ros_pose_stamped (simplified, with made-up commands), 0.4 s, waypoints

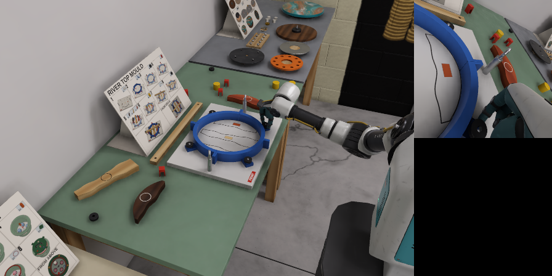R 480 -624 48, -1 0 -100, 71 -70 -1, 13, tips 13 27 125, 16 65 126, 7 45 69, -10 41 63, -21 40 56. Base. Camera 203 648 970, 31 -72 -61, -92 -39 -1
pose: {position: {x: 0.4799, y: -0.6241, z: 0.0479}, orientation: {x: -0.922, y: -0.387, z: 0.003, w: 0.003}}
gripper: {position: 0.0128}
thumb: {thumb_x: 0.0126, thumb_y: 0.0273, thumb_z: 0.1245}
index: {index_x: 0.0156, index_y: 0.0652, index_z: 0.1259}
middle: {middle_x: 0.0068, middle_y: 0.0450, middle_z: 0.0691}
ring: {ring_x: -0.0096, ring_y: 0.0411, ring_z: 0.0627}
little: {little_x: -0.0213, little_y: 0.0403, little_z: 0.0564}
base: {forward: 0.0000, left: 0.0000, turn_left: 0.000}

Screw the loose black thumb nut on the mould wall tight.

pose: {position: {x: 0.4793, y: -0.6242, z: 0.0489}, orientation: {x: -0.922, y: -0.387, z: 0.004, w: 0.001}}
gripper: {position: 0.0197}
thumb: {thumb_x: 0.0107, thumb_y: 0.0222, thumb_z: 0.1237}
index: {index_x: 0.0187, index_y: 0.0692, index_z: 0.1251}
middle: {middle_x: 0.0068, middle_y: 0.0450, middle_z: 0.0683}
ring: {ring_x: -0.0096, ring_y: 0.0411, ring_z: 0.0629}
little: {little_x: -0.0207, little_y: 0.0404, little_z: 0.0555}
base: {forward: 0.0001, left: 0.0001, turn_left: 0.000}
